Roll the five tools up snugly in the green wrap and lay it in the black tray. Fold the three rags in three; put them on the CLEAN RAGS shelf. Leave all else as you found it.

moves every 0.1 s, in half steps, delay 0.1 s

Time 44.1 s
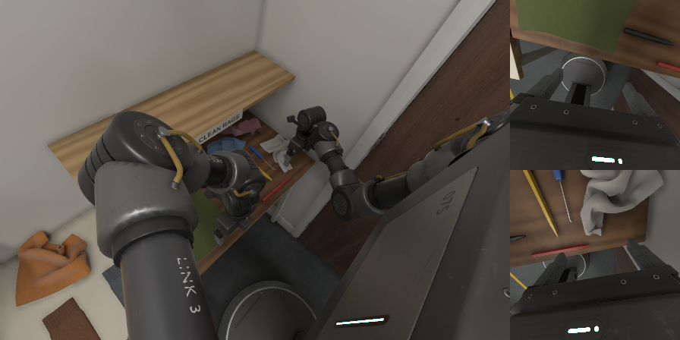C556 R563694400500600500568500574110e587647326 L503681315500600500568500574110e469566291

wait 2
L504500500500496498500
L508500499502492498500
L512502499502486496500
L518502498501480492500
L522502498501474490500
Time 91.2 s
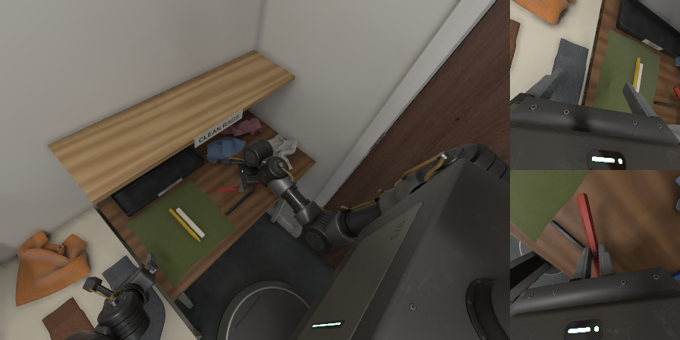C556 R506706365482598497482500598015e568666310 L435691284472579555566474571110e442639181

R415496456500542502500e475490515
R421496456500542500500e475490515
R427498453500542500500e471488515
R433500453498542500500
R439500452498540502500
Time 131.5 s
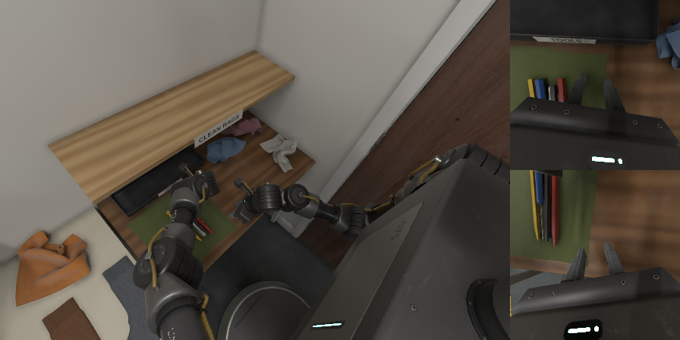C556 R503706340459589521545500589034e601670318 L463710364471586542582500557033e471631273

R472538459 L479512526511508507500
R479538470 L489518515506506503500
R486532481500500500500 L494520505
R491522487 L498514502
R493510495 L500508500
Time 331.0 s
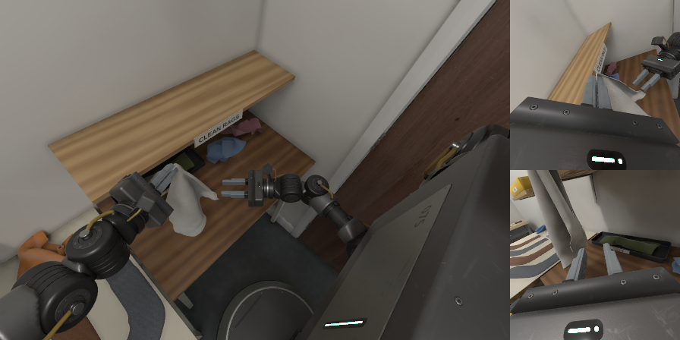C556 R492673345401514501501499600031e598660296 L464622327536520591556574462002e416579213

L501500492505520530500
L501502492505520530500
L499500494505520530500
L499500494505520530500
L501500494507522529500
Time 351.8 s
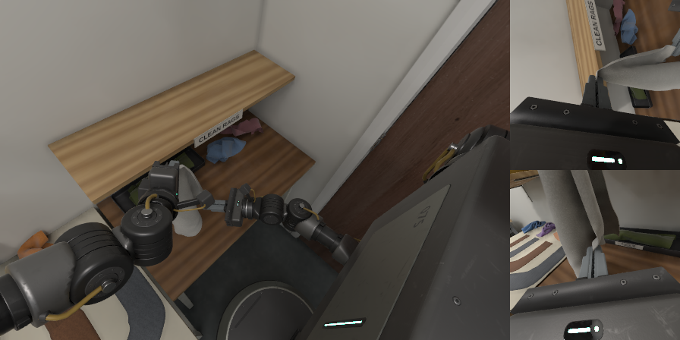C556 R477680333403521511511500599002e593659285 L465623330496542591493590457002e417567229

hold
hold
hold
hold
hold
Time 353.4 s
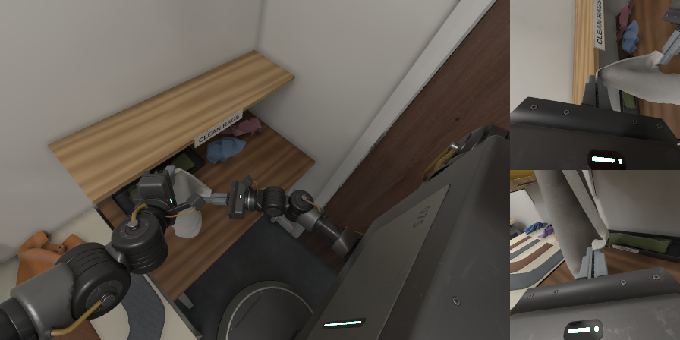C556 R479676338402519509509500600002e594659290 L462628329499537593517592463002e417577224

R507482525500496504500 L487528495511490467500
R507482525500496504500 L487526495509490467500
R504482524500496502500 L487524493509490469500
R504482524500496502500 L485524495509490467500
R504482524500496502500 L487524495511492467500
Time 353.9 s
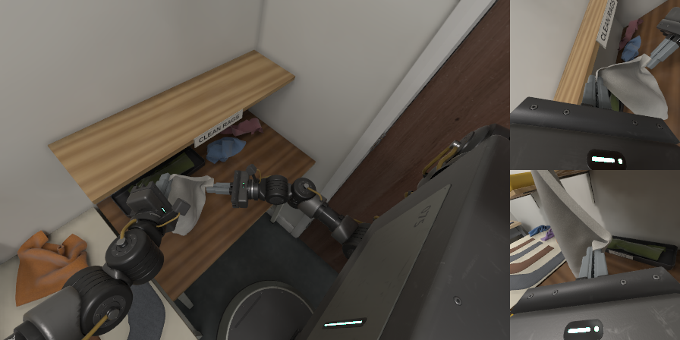C556 R480671344402517505505500600002e595660298 L458634328501530595545585473002e418588218

R504480524500496504500 L488524497509492467500
R504480524500496504500 L488524497509492467500
R504480522500494504500 L486522497509492467500e509528491
R502480524 L487522495509492467500
R502482524500496502500 L488520497507492467500
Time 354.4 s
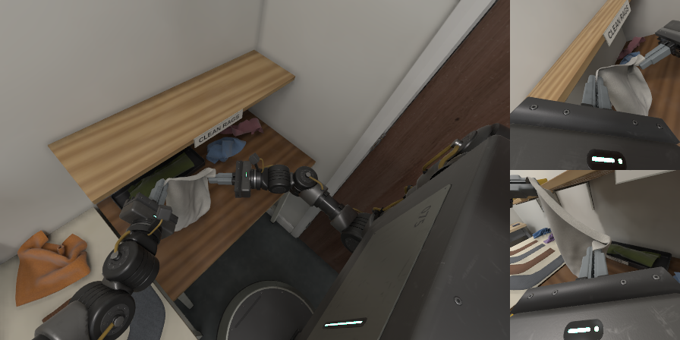C556 R481666350401514501501499600002e595660306 L455640328501522598569570483002e420597214

R502480522500496502500 L486520497506492465500
R502480522500494504500 L486518497506494465500
R502478522498494504500 L488518497508494465500
R500478524 L488518499506496465500
R500478524500496502500 L488518499506496465500
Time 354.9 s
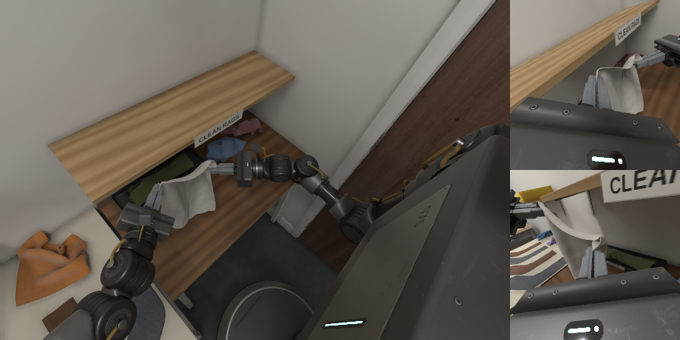C556 R482661356401512497497500600002e595659314 L452645327501516599588547491002e423604211

R500478524500494504500 L486516499506496465500e508516497
R500476524500494504500 L486516499507496467500
R500476524500494504500 L488516499506496465500
R500476524 L488516499506496465500
R502480520500496502500 L488514499505496469500
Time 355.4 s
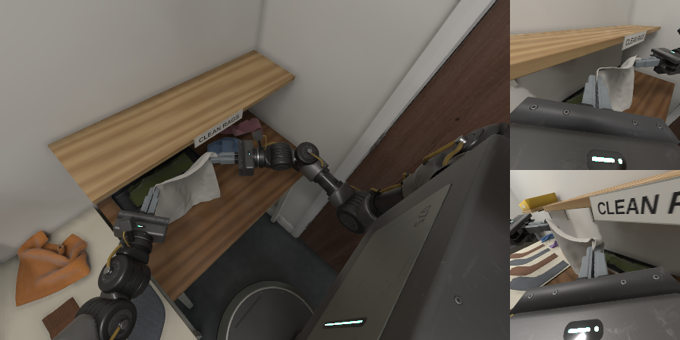C556 R482655362401509493493500600002e594657325 L448650327502510600599515496002e426610209

R500482518500496502500 L490512499504496476500
R499486512 L492508499504496481500
R501490508500498502500 L494506499503498488500
hold
R500498502 L500500500500500496500
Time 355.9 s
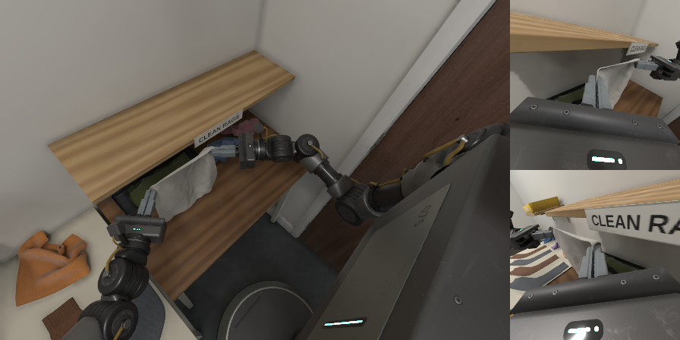C556 R482652365401507491491499600002e594656328 L446652327501507600600501499002e427613209

hold
hold
hold
hold
hold
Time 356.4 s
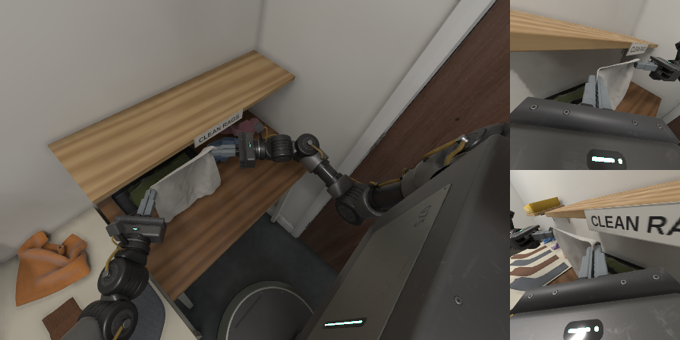C556 R482652365401507491491499600002e594656329 L446652327501507600600500499002e427613209

hold
hold
hold
hold
hold
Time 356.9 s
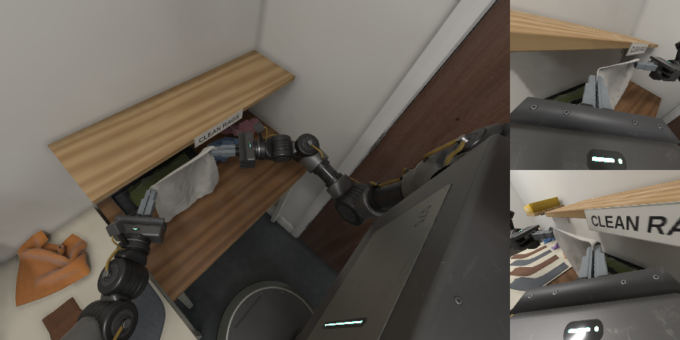C556 R482652365401507491491499600002e594656329 L446652327501507600600500499002e427613209

hold
hold
hold
hold
hold
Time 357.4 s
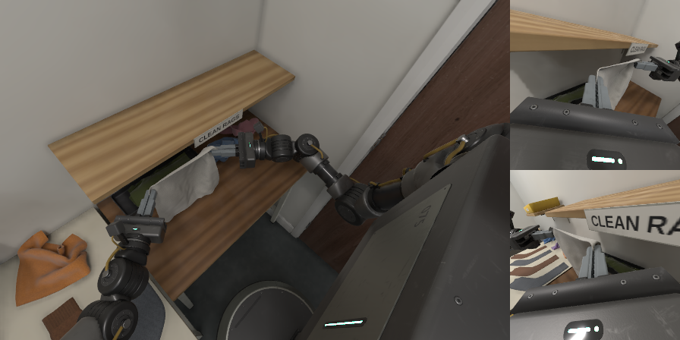C556 R482652365401507491491499600002e594656329 L446652327501507600600500499002e427613209

hold
hold
hold
hold
hold
hold
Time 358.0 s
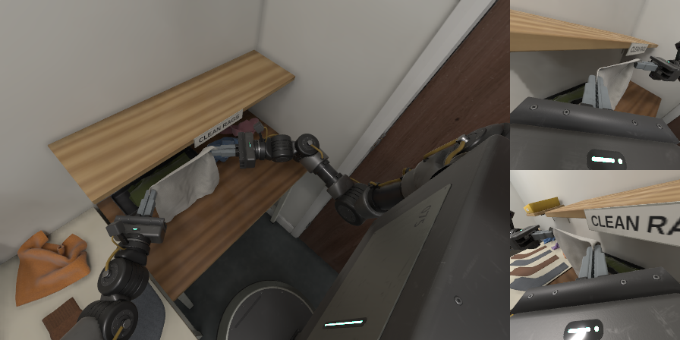C556 R482652365401507491491499600002e594656329 L446652327501507600600500499002e427613209

hold
R505502510499502494500 L505504508494498501500
R512508521501504488500 L510508517488496499500
R520514534502506480500 L517514530480494500500e494488535
R524520540502506476500 L522520538476494498500e495484545
R523532532502506476500 L521532530474494499500e498490542
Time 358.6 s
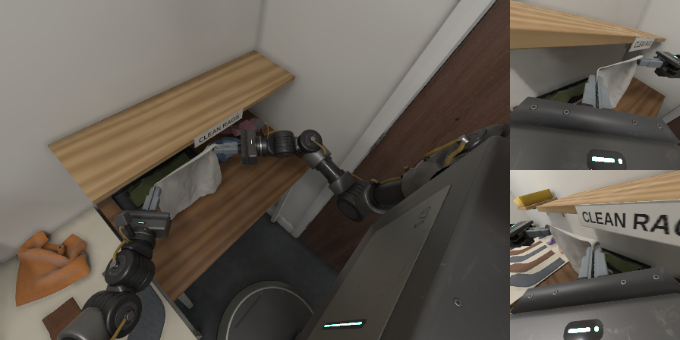C556 R485655371402519495495500600002e596654333 L449655332498519598600500502002e427611215

R522544518502502478500 L520544516476496500500e503496530
R522550500502500478500 L522550496478500500500e504502518
R525548487500498482500 L523548486482502500500e503502508
R526548479500496482500 L524548477484504500500e500502502
R528546477500494484500 L526546475484506500500
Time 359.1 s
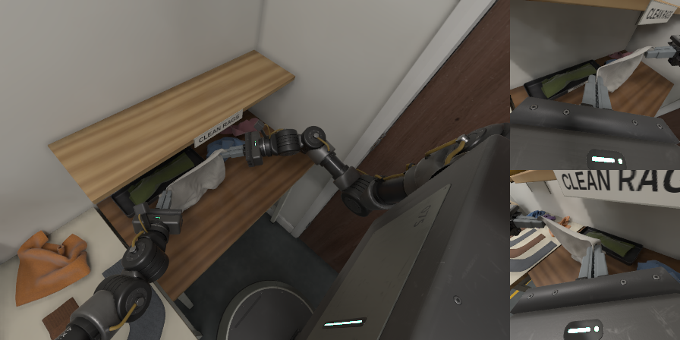C556 R491666371407536495494500600002e601654335 L454666332498536593600500502002e427611219

R530542477503494486500 L528544475484506500500
R530542475503494486500e519504486 L527542473486504499500
R531542473501496488500 L529540471488504499500
R529538471501496488500 L531540471488504499500
R531538473501496488500 L529538473488504501500
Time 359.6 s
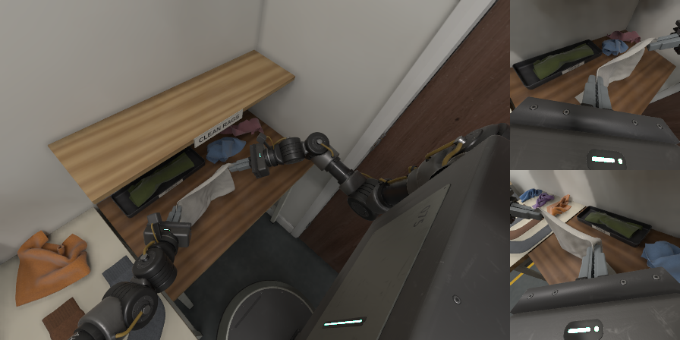C556 R499677365412547492490500600002e606655332 L462677325501547588600500498002e428613218

R530538475503494488500 L529538473488504501500
R529542473501494488500 L531540473488506499500e506508501
R529540473501496490500 L531540473488506499500e506508503
R531540473501496490500 L529538473488504501500e506510503
R531540473503496488500 L529540473488504501500e508512503
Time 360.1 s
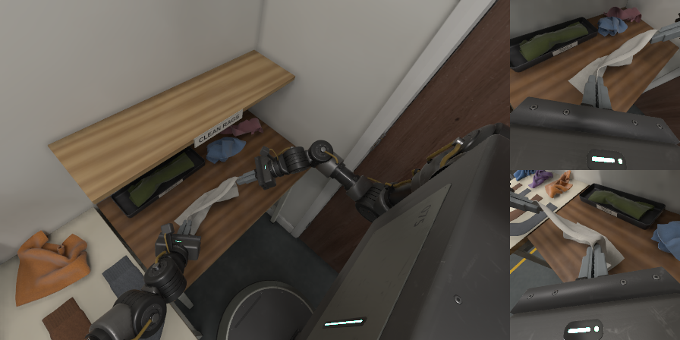C556 R505686359417555489487500599002e610655329 L468686319504555583600500494002e430615218

R529538473503496488500 L531540473488504499500e508512503
R529538473501496488500 L529540473488504499500e508512503
R531540473501496488500 L529538471490504501500e508514501
R531538473501494490500 L529538471490504501500
R531536473503496490500 L533536470490504501500
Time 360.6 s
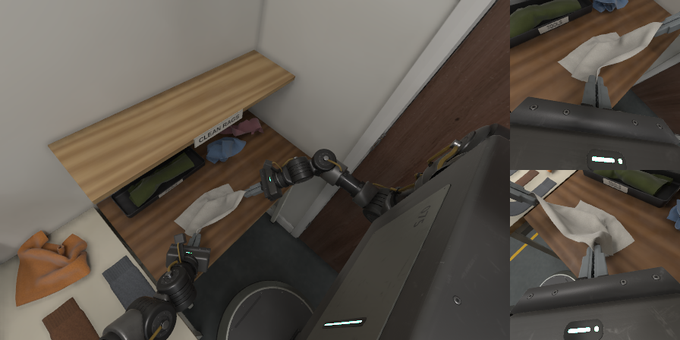C556 R513696352424563487483500599002e616655326 L476696312507563578600500491002e432618218

R533534470501496492500 L533534472490504501500
R533534468501496492500 L533534470492504501500
R533534470501496492500 L531532471492504501500
R533532470503498492500 L533534468492504501500
R533532470503498492500 L533532468492502501500e514516501
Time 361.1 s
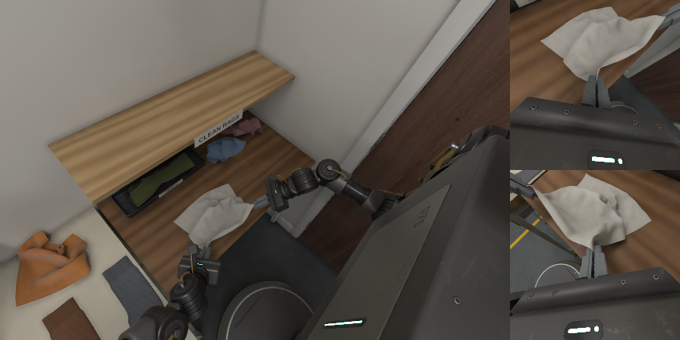C556 R521705345429569485480500598002e621655321 L484704304509569572599500488002e435623218

R533532468501498492500 L535534468492502501500
R533532470501498492500 L533532470492502501500
R529530473501496494500 L529528473492504501500
R524524477502498496500 L524524477494502501500
R518518482502498496500 L516518484496502500500
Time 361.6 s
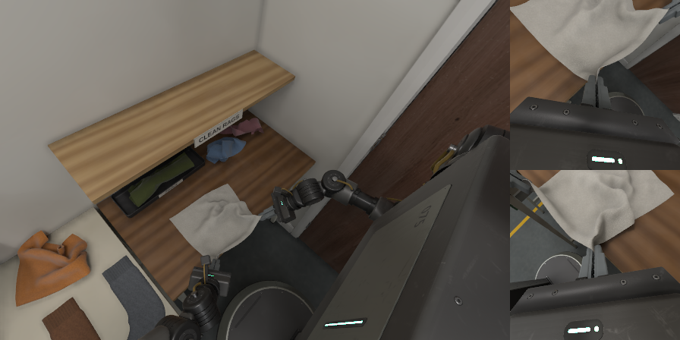C556 R529712337433573485478500597002e627654315 L492712297510573567599500485002e439628217

R513512489 L513514489
R506506495
hold
hold
R504504500 L500504500
R506508499 L500508498
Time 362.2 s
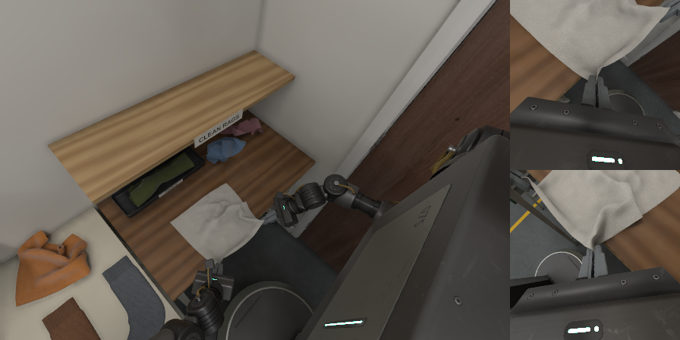C556 R531715335435574485477499597002e629654312 L494715295510574566599500485002e441630217

R508510499 L502510496
R508510499 L502508496
R508510499 L500508498
R508508499 L500510498
R504506502
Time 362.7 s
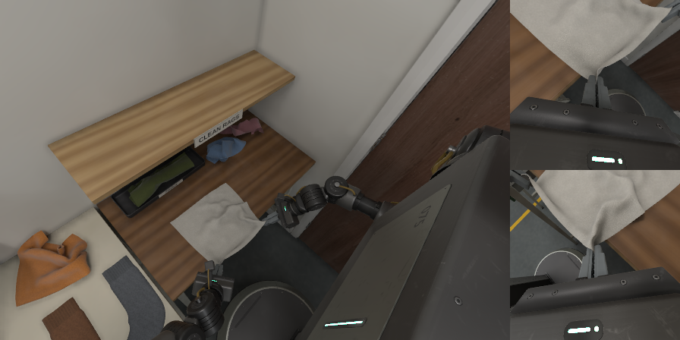C556 R533717335435574485477499597002e630654312 L494717294510574566599500485002e442631216

hold
R500500500
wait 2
R500500500500500500510 L500500500500500500510
R500500500500500500506 L500500500500500500506e497496508
R500498500500500500513 L500500500500500500513e497496506
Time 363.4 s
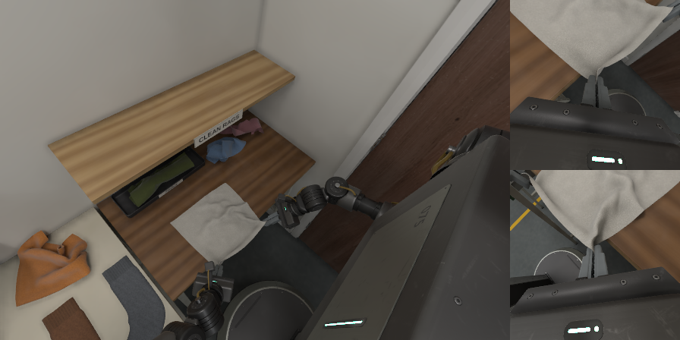C556 R533718335435574485477499597002e630654312 L494718294510574566599500485002e442631216

L500498498
R504496502500500500512 L500496496498500500519
R508492501 L499492492
R512486503500500500504e508498499 L499486488500500500504
R519478504e514494501 L498478480
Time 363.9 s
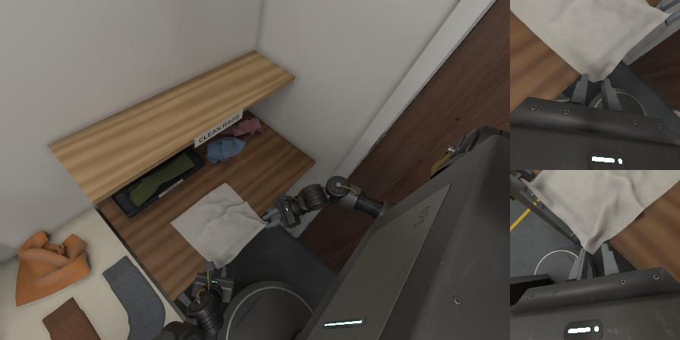C556 R535716336435574485477499597029e631653312 L494716293510575566599500485029e441630216

R521472506500498498500 L492472479500502500500
R513470513502494496500 L486470485496508500500
R498474518501488494500 L481472496492514503500
R484478522501482492500 L479478510488518503500
R474482525501480490500 L474482519486522503500
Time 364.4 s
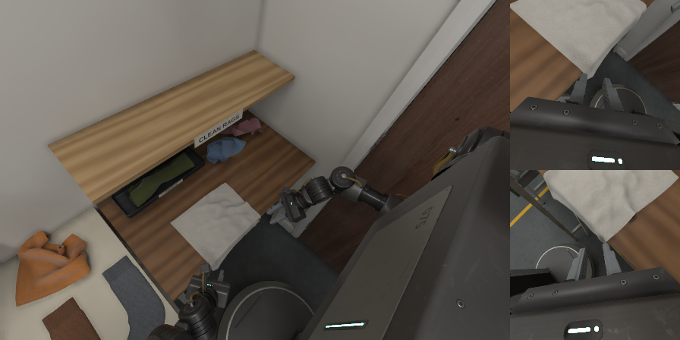C556 R537710338438576482472499596029e633652317 L491710290513577563598501478029e436625214

R472484525503480490500 L472484523486522503500
R474484523503482490500 L474484519486520503500e475448551
R478486518503484490500 L479486514488518503500
R484488516503486492500e468488556 L483490510490516503500
R489492511501490494500e483484548 L487492509492512501500
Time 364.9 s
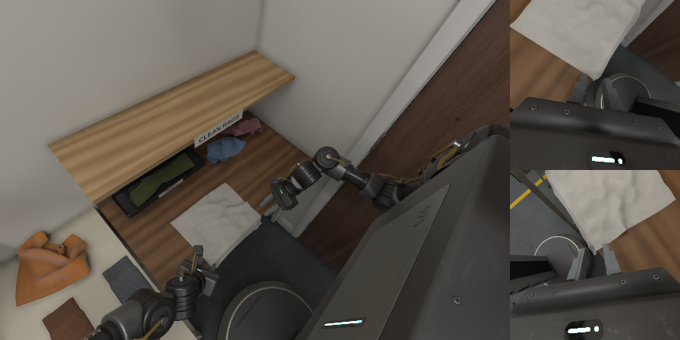C556 R531706344448582475457500591029e622651333 L485706295520583552593501462029e429613224

R495494507e491488533
R498496502500498500500 L496498502498502500500
R500498500
hold
hold
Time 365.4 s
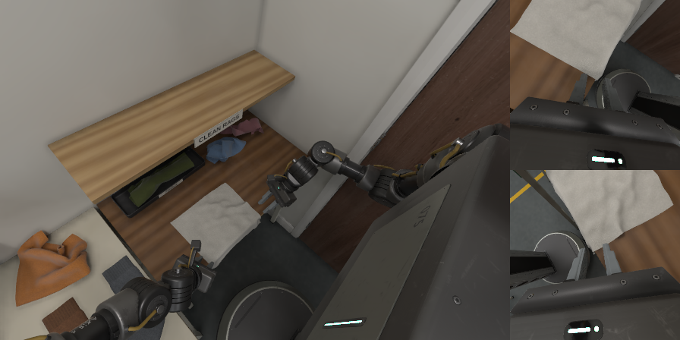C556 R530705345450583474454500589029e620649340 L484705295522585548591500458029e428609228

hold
hold
hold
hold
hold
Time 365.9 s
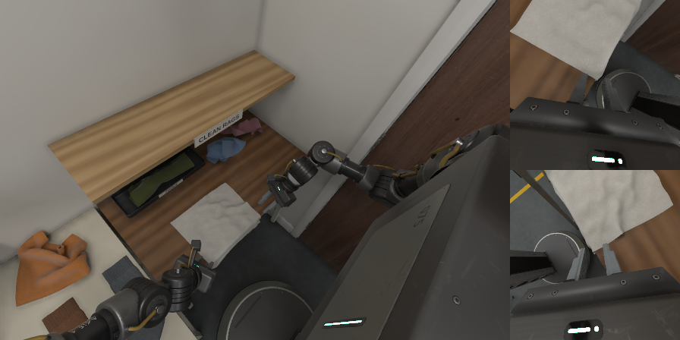C556 R530705345450583474454500589029e620649340 L484705296522585548591500458029e428609228

R496504500500496498500 L498504504498504502500
R492510501502494498500e488494517 L497508510496506502500
R486516501502492496500e480492524 L496514519494510503500
R482520502504490496500e475492527 L495520525494514503500
R480522504504488496500 L495524525494516503500
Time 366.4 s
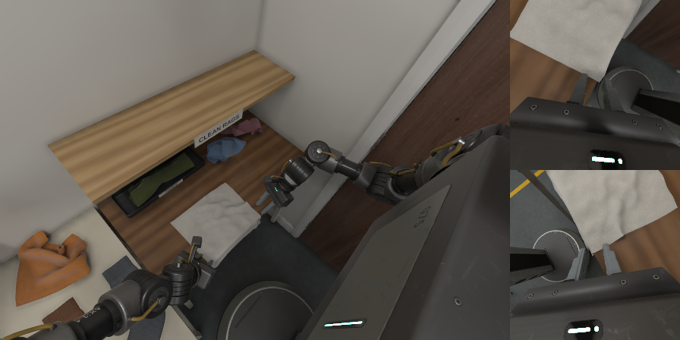C556 R527708345454584473450500586029e616648344 L483708299524587544588500452029e430609233

R482522504504488496500 L495524525494514503500
R482524502503488494500 L496524522492514505500
R484526500503490494500 L496524521492512505500
R486526499502492496500 L498524516496508502500
R492522499502496498500 L499524510498504502500
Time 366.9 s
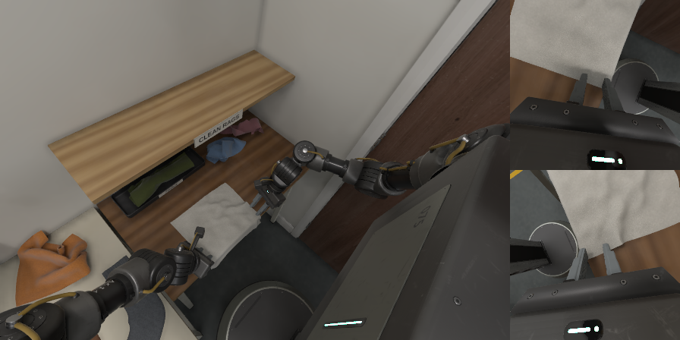C556 R523714346460587471442501582029e609648346 L482714304526589537582500443029e433609241

R494516499502498498500 L500518504498504502500
R496512498 L502512502
R498506498
L500504500
hold
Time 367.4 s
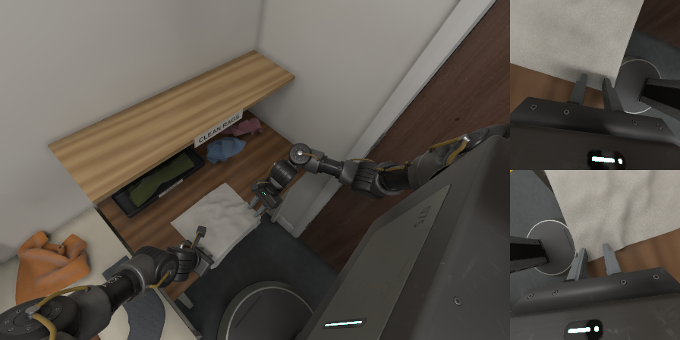C556 R522717346461588471441501581029e606648346 L482717305526590536581500441029e436611244

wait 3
R500502500 L500502500
R500504500 L500504500
R500506500 L500504500
R500506500500500500497 L500506500500500500497
hold
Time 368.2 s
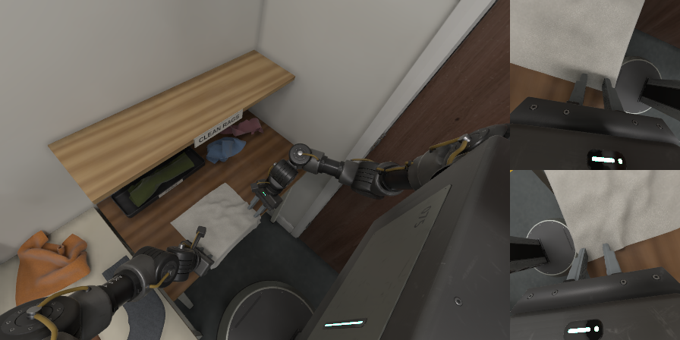C556 R522717346461587471441501581029e606648346 L482717305526590536581500442029e436612244

R500504500 L500504500
hold
R500504500500500500496 L500504500498500500497
hold
L500504500500500500497
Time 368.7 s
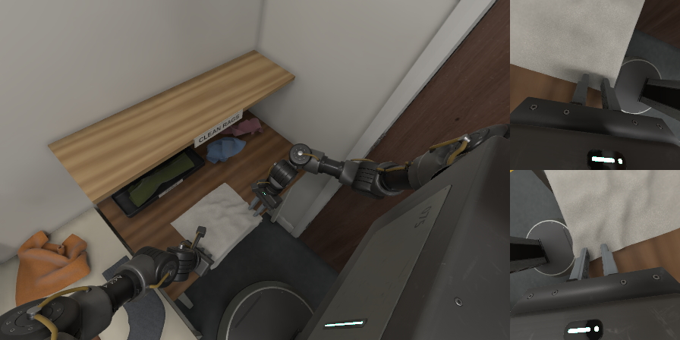C556 R522717346461587471441500581022e606648346 L482718305526590536581500442024e436612244

hold
R502504500500500498496 L498504500500500500497
hold
R500506500
L500504498
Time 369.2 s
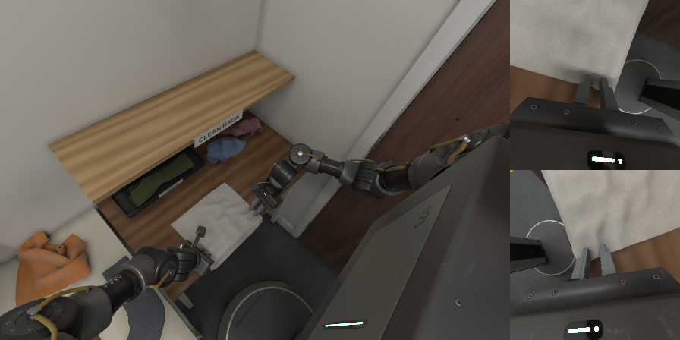C556 R522717346461587471441501581019e606648346 L482718305526590536581500442018e436612244

R500504500500500500496 L500504498500500500497
hold
hold
hold
R502504500500500500492 L498504500498500500492
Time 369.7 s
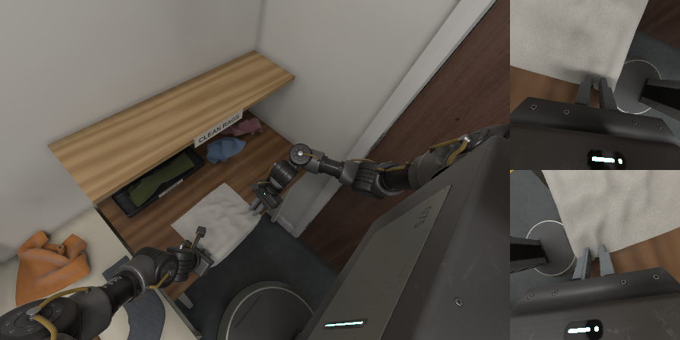C556 R522717346461587471441500581015e606648346 L482718305526590536581500442015e436612244

R502504500500500500492 L498506500498500500492
R500504500500500498495 L500506500500500500495
L500504500
R500506500 L500504498
hold
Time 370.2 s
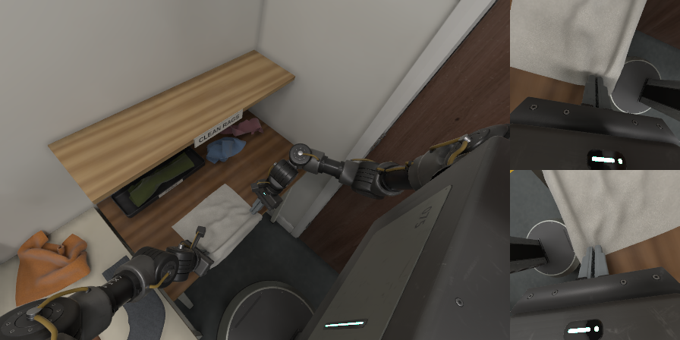C556 R522717346461587471441501581002e606648346 L482717305526590536581500442002e436612244

R500504500
hold
hold
hold
hold
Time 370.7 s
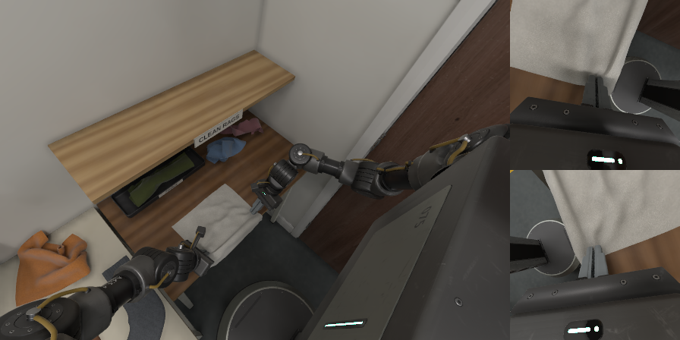C556 R522717346461587471441501581002e606648346 L482717305526589536581500442002e436612244

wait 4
R498490502504498504500 L496492500500500504500
R493474507509498507500 L494476505505500508500
R487452511511498511500 L489452511511498513500
R485438514515498512500 L487436511516498514500
R484430516518498514500 L487428511516498516500e475462489
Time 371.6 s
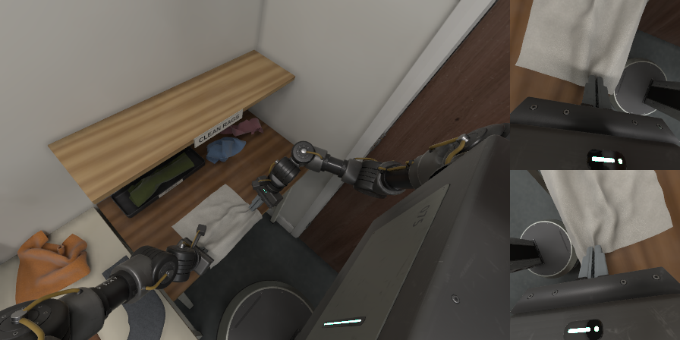C556 R520711347457587476440493580002e608648347 L480711307520589541581508442002e434609243

R484426516518498516500 L485428514516498516500e475460489
R482426518518498516500 L485428514516498516500e479464492
R482430518518498516500 L483430514518498516500e481466490
R482430518518498516500 L484428516518500518500e483468492
R480428516518498518500 L484428516518500518500e485470491
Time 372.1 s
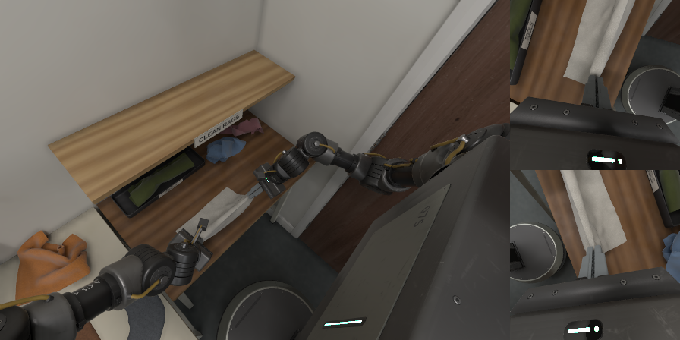C556 R516693352446583489441472576002e613646349 L476693310507584554580528446002e428600240

R480428518518500518500 L482428516518500518500
R480428520518500518500 L480428520518500518500
R478428522518500518500 L478430520516500518500
R474428521518498520500 L476430523516500520500e490472497
R474430521518498520500 L476430523518500520500e490470497
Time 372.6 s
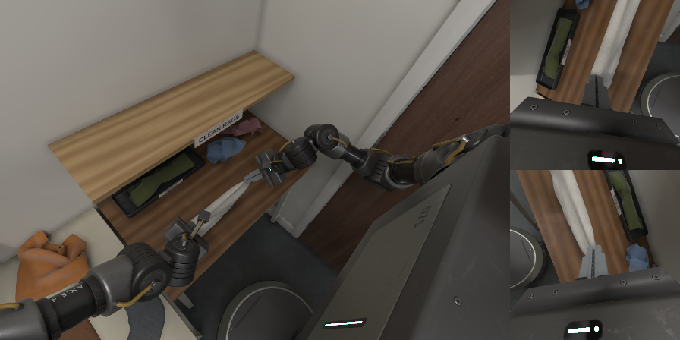C556 R511674357434575501447452570002e615644351 L471675314494575566574548452002e424593237

R476430523518500520500 L476428523518500520500e491476493
R476428523518500520500 L476428523518500520500e491480489
R476428523518500520500 L476428523518500520500e491484487
R474426523518498520500 L476428523518502522500e493488487
R476428521518498520500 L476428523518502520500e493488487
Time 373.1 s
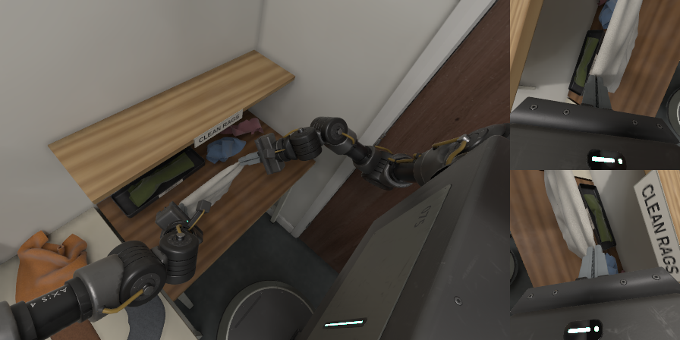C556 R504655363421560512457432559002e615643353 L465655321482561577562568461002e421586235

R476426519518500518500 L476426523518500518500e493486487
R478426516516500516500 L478426518518500518500e495488488
R481424514514500517500 L481426514516500516500e495486490
R483426512514500515500 L481424514514500515500
R485426508513500513500 L483424512511500513500
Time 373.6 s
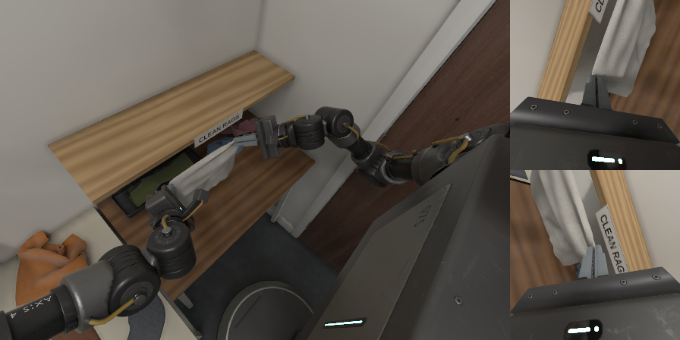C556 R499638367414547518467420549002e611642355 L460638325475548584552580470002e420582233

R485424508511500513500 L485424510511500513500
R485424508509500513500 L485422508511500513500e493474489
R485426508511500513500 L485424508511500511500e491468493
R484424506511500513500 L487424509511500511500e493466495
R484424506511500513500 L485424510511500513500e497468492
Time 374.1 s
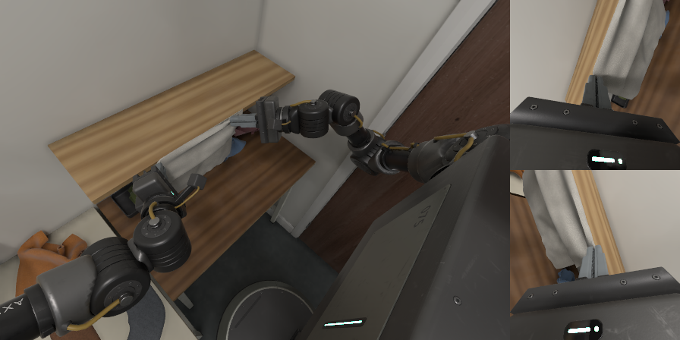C556 R495617369409534523477411540002e604636364 L456617327470535589542588479002e418573230

R485424508511500511500 L485424508511500513500e495464492
R483426508509500511500e463468534 L483424510511500511500
R477428506509500509500e455466533 L477428510509500509500
R467434507507500507500 L467434509507500507500
R455444509 L455444509
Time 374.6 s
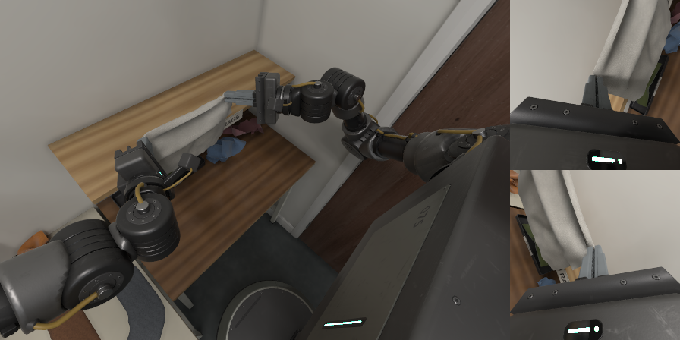C556 R489599371406524525485407533002e594627372 L451599330467525591534593487002e417558228

R445454510 L444456508
R439464508498500498500 L437466509498500498500e507426473
R435472509498500496500 L433474509496500496500
R433476509495500494500 L433478509493500495500
R433482509495500494500 L431480509493500495500
